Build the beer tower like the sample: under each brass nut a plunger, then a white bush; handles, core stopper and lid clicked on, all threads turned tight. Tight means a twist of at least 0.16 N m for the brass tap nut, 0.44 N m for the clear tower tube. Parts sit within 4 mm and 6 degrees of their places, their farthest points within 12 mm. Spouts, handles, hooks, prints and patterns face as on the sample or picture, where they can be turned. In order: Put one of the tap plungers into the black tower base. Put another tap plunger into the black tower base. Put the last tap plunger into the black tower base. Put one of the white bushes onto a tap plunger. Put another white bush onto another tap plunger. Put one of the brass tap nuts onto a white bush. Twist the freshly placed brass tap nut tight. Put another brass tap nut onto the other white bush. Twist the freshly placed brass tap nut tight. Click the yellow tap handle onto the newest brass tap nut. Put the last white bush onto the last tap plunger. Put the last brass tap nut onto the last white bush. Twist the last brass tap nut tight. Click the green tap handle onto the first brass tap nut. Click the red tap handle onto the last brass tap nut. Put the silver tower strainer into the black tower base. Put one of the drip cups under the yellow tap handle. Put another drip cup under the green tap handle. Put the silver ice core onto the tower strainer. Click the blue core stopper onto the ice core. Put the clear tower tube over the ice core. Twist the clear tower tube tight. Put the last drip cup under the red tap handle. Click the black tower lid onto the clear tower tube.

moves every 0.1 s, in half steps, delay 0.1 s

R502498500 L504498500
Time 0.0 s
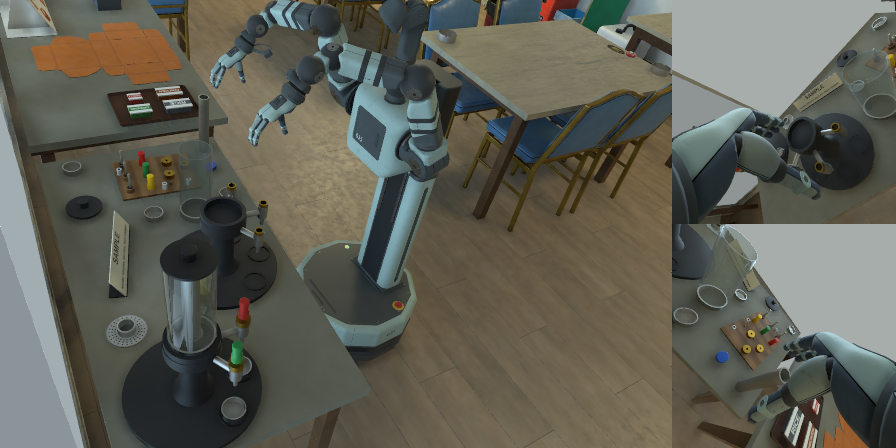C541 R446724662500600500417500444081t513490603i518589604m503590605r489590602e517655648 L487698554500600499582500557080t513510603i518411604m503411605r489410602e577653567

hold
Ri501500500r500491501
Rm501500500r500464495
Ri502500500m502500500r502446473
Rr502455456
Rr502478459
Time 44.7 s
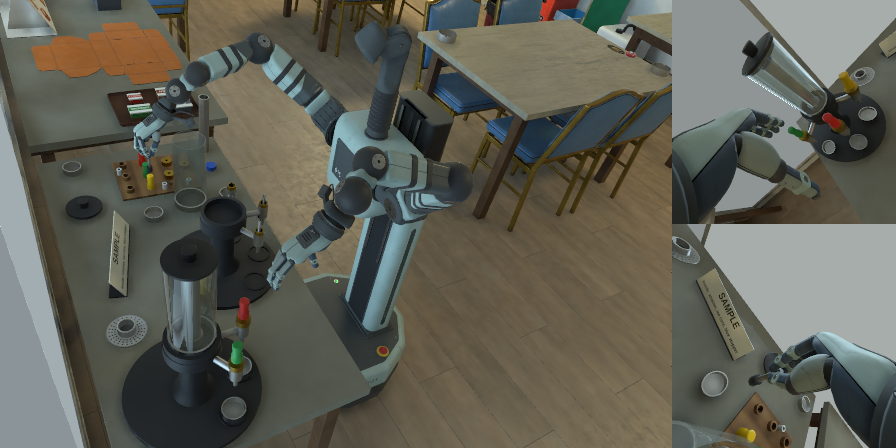C541 R406739571498600499422498437000t513532605i520543605m505545606r492534551e472678639 L512698436500600500585500553080t513510603i518411604m503411605r489410602e589664481

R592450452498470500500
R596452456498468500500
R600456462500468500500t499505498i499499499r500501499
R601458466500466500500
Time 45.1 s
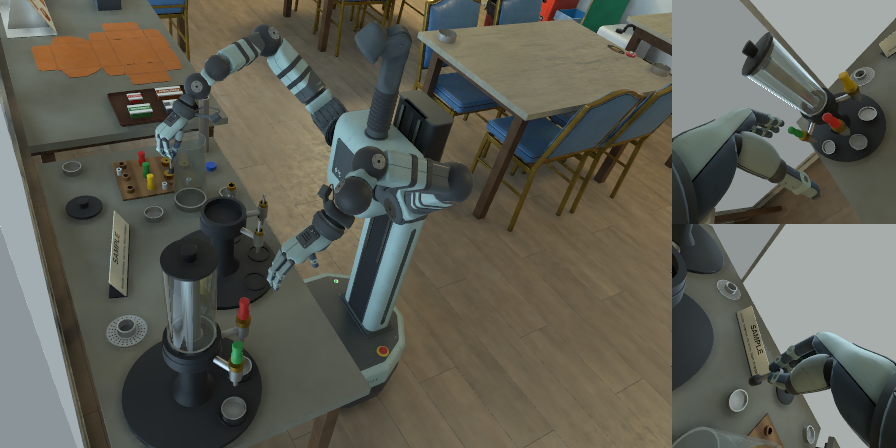C541 R425729561498600498438497422000t513532605i520543605m505545606r492534551e477672641 L512698436500600500585500553080t513510603i518411604m503411605r489410602e589664481

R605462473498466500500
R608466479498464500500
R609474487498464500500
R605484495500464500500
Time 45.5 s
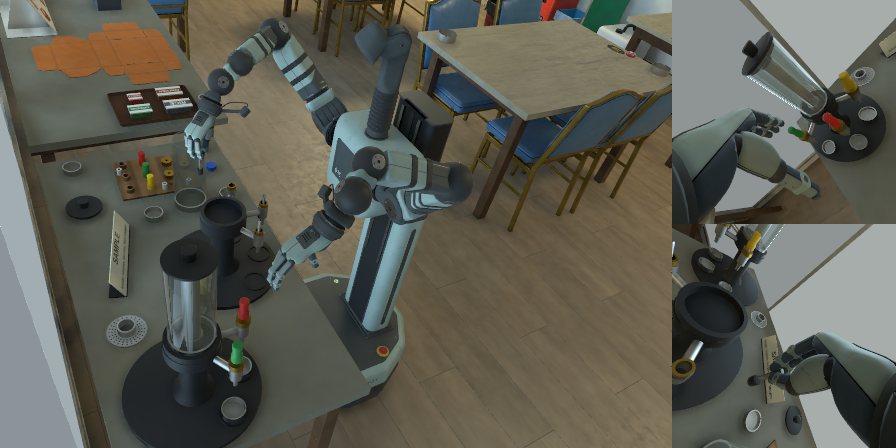C541 R447722555498600497459497409000t512532604i520543605m505545606r492535550e482669645 L512698436500600500585500553080t513510603i518411604m503411605r489410602e589664481

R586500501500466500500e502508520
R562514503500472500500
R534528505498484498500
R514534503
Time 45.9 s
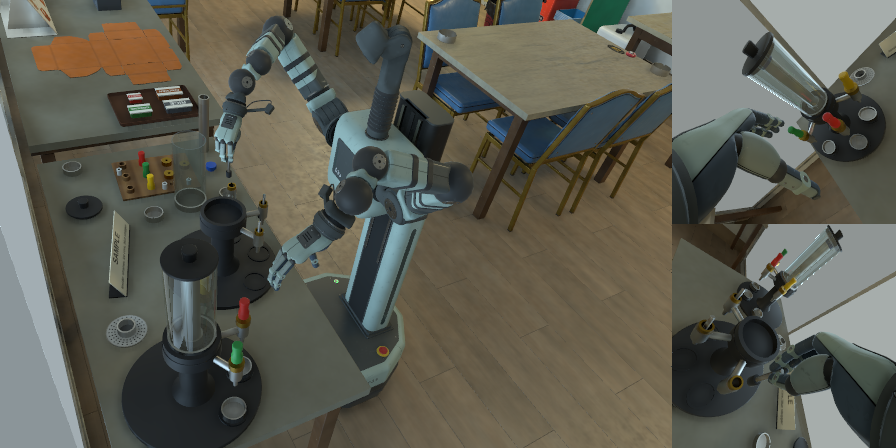C541 R463723554498600497480496402000t512532604i520543605m505545606r492535550e482671649 L512698436500600500585500553080t513510603i518411604m503411605r489410602e589664481

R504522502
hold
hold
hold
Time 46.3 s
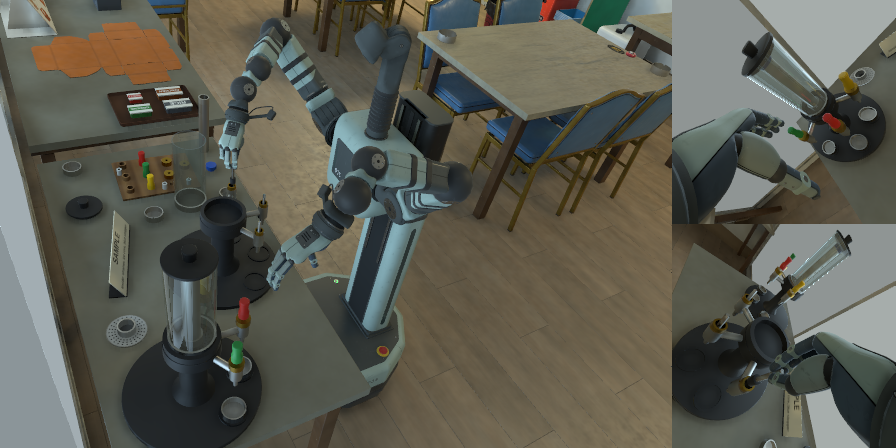C541 R464727554499600496481496402000t512532604i520543605m505545606r492535550e481672649 L512698436500600500585500553080t513510603i518411604m503411605r489410602e589664481

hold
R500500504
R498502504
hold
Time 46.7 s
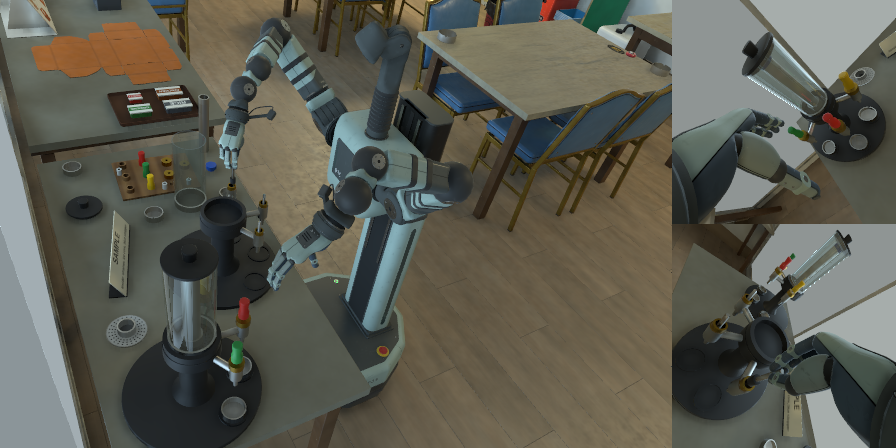C541 R464727555499600496481496402000t512532604i520543605m505545606r492535550e481672649 L512698436500600500585500553080t513510603i518411604m503411605r489410602e589664481

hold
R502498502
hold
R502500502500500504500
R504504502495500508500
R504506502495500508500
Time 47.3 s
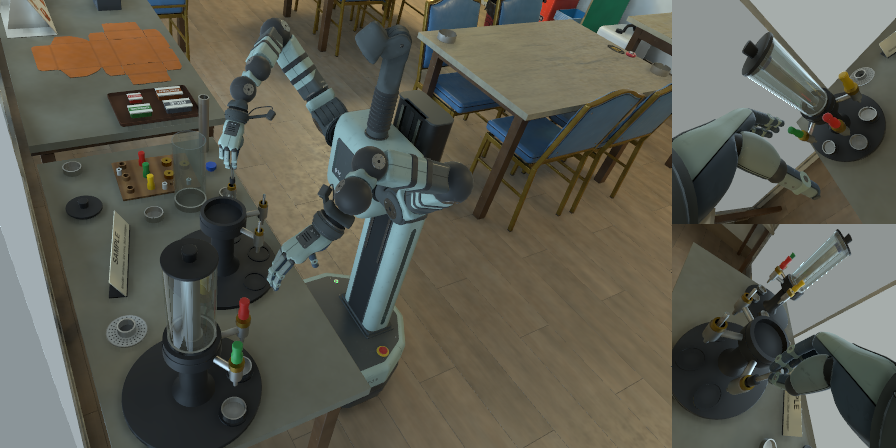C541 R464727555498600496481495402000t512532604i520543605m505545606r492535550e481672650 L512698436500600500585500553080t513510603i518411604m503411605r489410602e589664481

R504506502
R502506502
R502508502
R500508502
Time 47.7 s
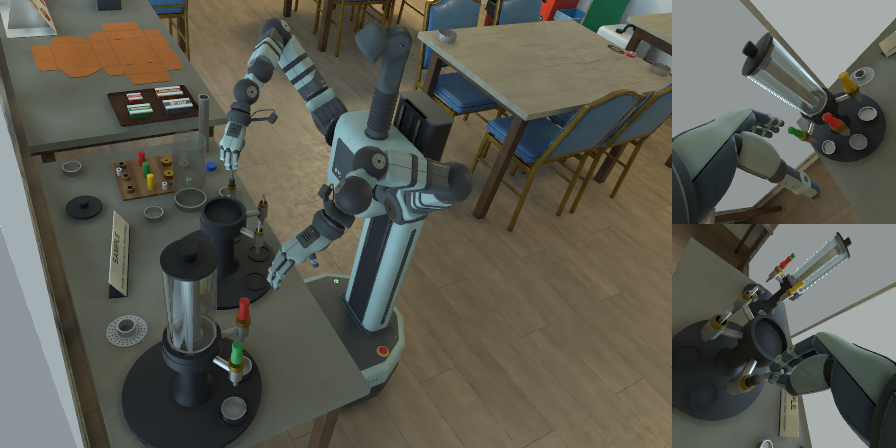C541 R464729555495600494481493402000t512532604i520543605m505545606r492535550e481673650 L512698436500600500585500553080t513510603i518411604m503411605r489410602e589664481

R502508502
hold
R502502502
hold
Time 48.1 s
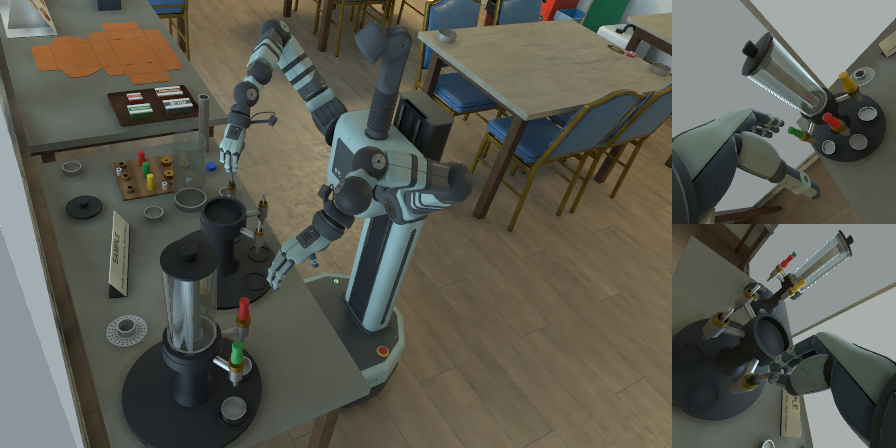C541 R464731555495600494481493402000t512532604i520543605m505545606r492535550e480673650 L512698436500600500585500553080t513510603i518411604m503411605r489410602e589664481

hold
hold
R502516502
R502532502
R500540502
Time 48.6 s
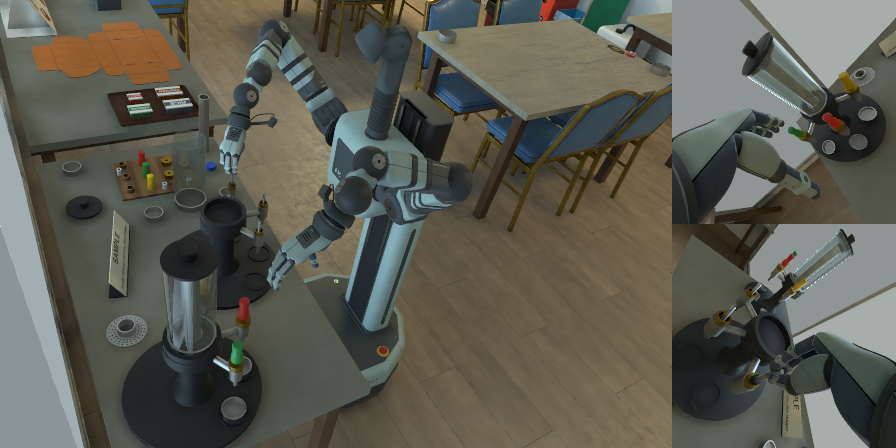C541 R464734555495600494481493402000t512532604i520543605m505545606r492535550e479674650 L512698436500600500585500553080t513510603i518411604m503411605r489410602e589664481

R500534502t499503499i500499500
R502520502t500501500m500499500
R502508502t500499500i500501500m500501500
hold
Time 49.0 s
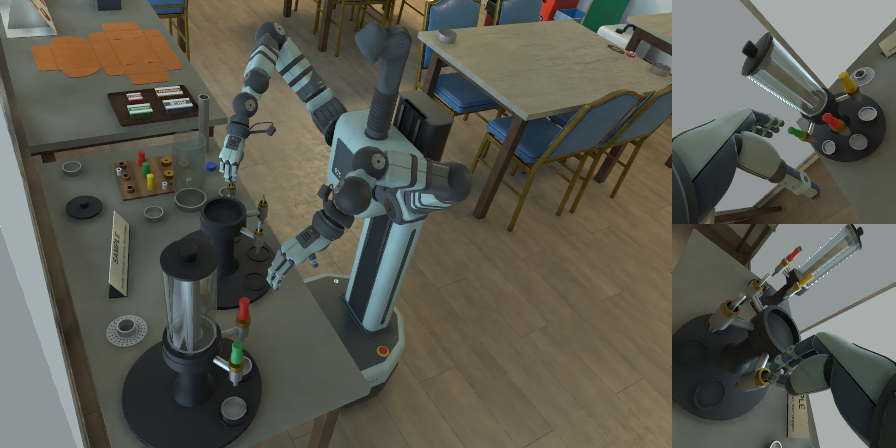C541 R464739555495600494481493402001t512531605i520544605m505546606r492535550e478676649 L512698436500600500585500553080t513510603i518411604m503411605r489410602e589664481

Rt500499500i500502500m500501500
Rt500499500m500501500
Rt500497500i500504500m500503500
Rt500494500i500508500m500508499r500500502
Rr500499503
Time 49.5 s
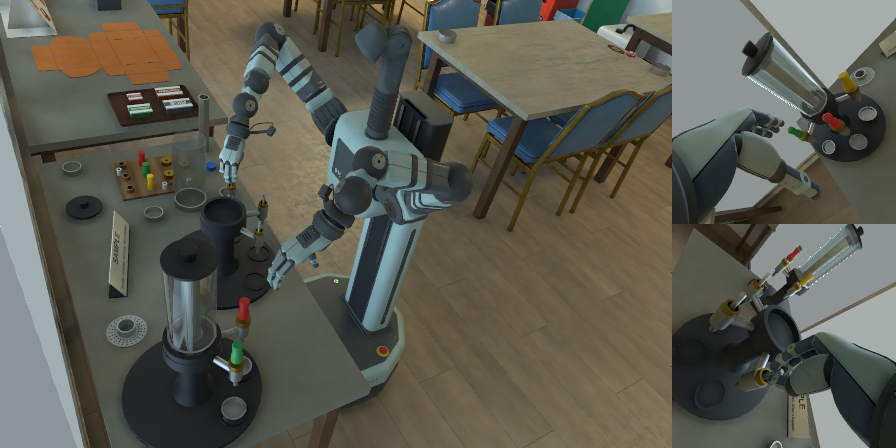C541 R464739555495600494481493402005t512529605i520547605m505548606r492535550e478676649 L512698436500600500585500553080t513510603i518411604m503411605r489410602e589664481

Rt500497500m500504499r500499504
hold
Rr500500502
hold
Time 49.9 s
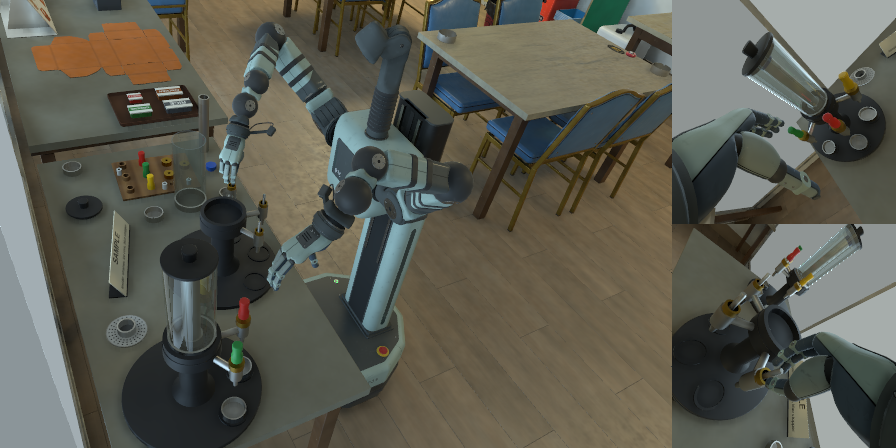C541 R464739555495600494481493402015t512525605i520553605m505554605r492534555e478676649 L512698436500600500585500553080t513510603i518411604m503411605r489410602e589664481

hold
R502478500
R500456502t500498500i500502500m500502500
R491436509500504500500t500495500i500505500m500505500
R476430520500508500500t500494500i500506500m500505500
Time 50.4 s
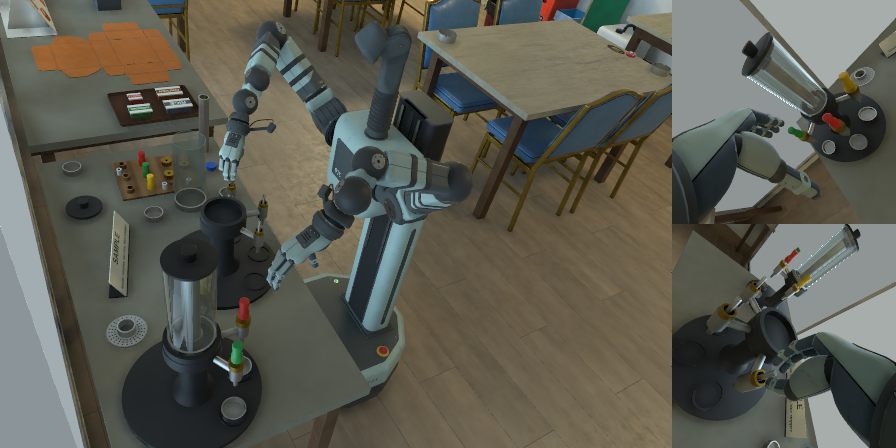C541 R463733555495600494481493402017t512525605i520554605m505554605r492534555e480673650 L512698436500600500585500553080t513510603i518411604m503411605r489410602e589664481

R450438540500516500500i500504500
R427452558500522500500e512506529
R414470569502526498500e504514528
R411488575502526498500
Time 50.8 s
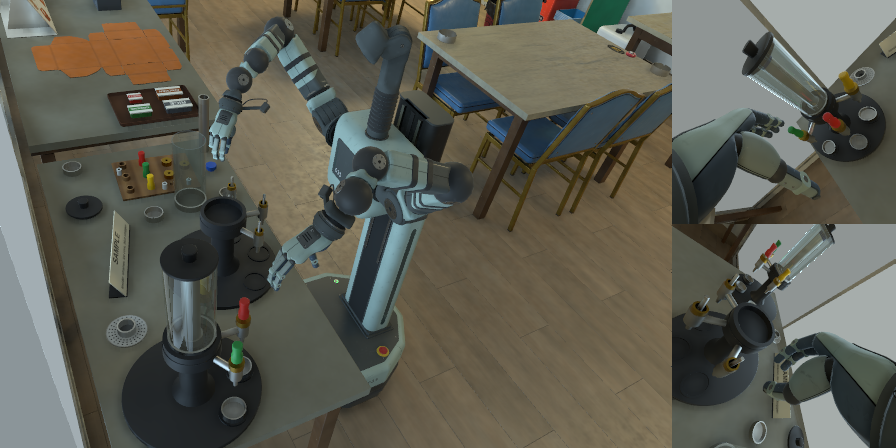C541 R452721564495600495469493405027t512520605i520559605m505559605r492534555e483674656 L512698436500600500585500553080t513510603i518411604m503411605r489410602e589664481

R413504579502526498500
R419516580502526500500
R423528580502528500500
R429540582502530498500
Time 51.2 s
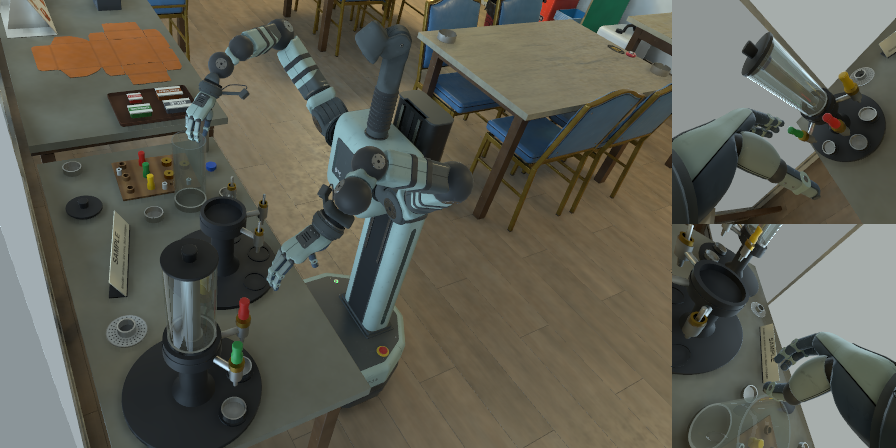C541 R434723580496600497451495413027t512519605i520559605m505559605r492534555e483679662 L512698436500600500585500553080t513510603i518411604m503411605r489410602e589664481

R439552581502530498500
R447564580502532498500
R460574575500532498500
R472584568500530498500
